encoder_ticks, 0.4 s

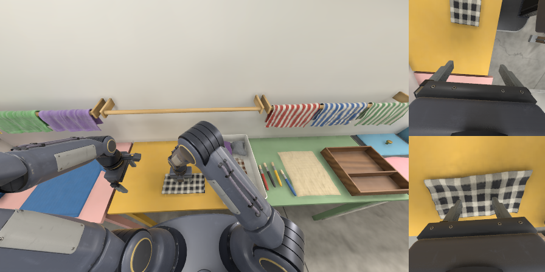R joints -51 71 -17 93 3 31 42, 384 102 42, 0 0 -100, -3 -100 0, 70. L joints -3 5 -19 123 -23 49 -91, 327 315 232, 0 -1 -100, -100 2 0, 109. Torso joints 592. Base. Head -3 49. Camera 51 -2 803, 66 -4 -75, -5 -100 0
1467,2853,1857,3104,2082,2405,2530,70,2009,2105,1837,3450,1781,2610,1013,109,592,0,0,2048,2014,2602

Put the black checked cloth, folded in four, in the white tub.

1472,2883,1860,3096,2086,2384,2534,70,2009,2105,1837,3450,1781,2610,1013,109,592,0,0,2048,2012,2602
